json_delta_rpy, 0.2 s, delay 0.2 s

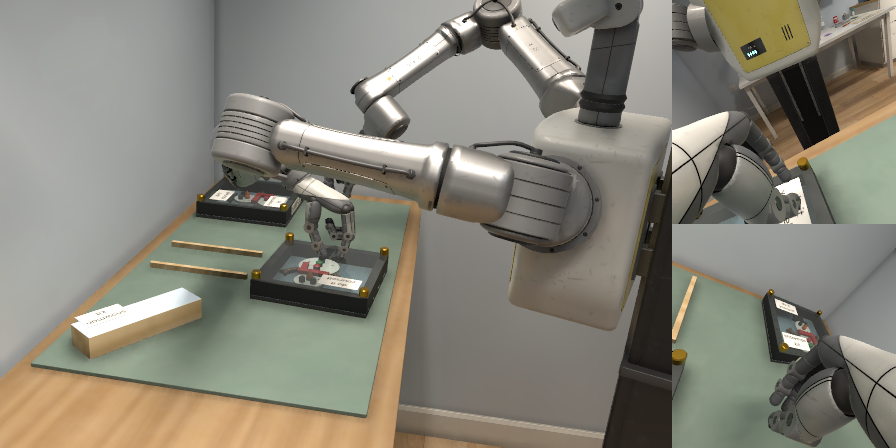R 620 -256 120, 0 1 -100, 97 -22 -1, 5, tips 17 40 134, 25 61 135, 7 62 136, -11 43 72. L 479 28 119, -20 14 -97, 93 33 -14, 6, tips 16 -34 133, 17 -65 135, 7 -47 80, -11 -43 71. Base. Camera -94 1113 635, 43 -83 -35, -87 -48 6

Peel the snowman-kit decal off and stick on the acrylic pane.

{"left": {"position": {"x": 37.3, "y": 38.6, "z": 7.8}, "rotation": {"roll": 1.8, "pitch": -6.5, "yaw": 8.1}, "grip": 0.04, "thumb": {"thumb_x": -0.6, "thumb_y": -1.7, "thumb_z": 0.2}, "index": {"index_x": -0.6, "index_y": -0.5, "index_z": -0.7}, "middle": {"middle_x": 0.0, "middle_y": 0.9, "middle_z": -1.0}, "ring": {"ring_x": 1.0, "ring_y": 0.6, "ring_z": -0.7}}}
